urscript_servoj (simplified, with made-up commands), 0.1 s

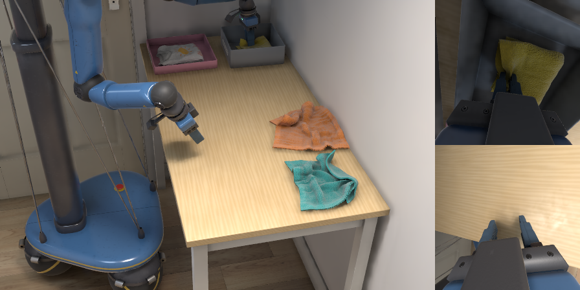R joints 47 -14 125 33 -106 -51, 348 -334 80, 41 32 -86, 30 -93 -21, 50. L joints 10 44 43 1 -81 -3, 686 321 36, 10 0 -99, 12 -99 1, 11. Torso joints 667. Base. Camera 147 -1751 1093, 15 79 -60, 98 -19 0
right: servoj([0.8201, -0.2372, 2.1802, 0.5673, -1.8466, -0.8925])
right: rq_move(120)
left: servoj([0.1792, 0.7664, 0.7428, 0.0198, -1.4105, -0.0585])
left: rq_move(225)
set_torso([0.667])
set_base([0.000, 0.000, 0.0000])

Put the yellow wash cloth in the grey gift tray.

left: servoj([0.1862, 0.7707, 0.7335, 0.0205, -1.4059, -0.0656])
left: rq_move(158)
set_base([0.000, 0.000, 0.0002])
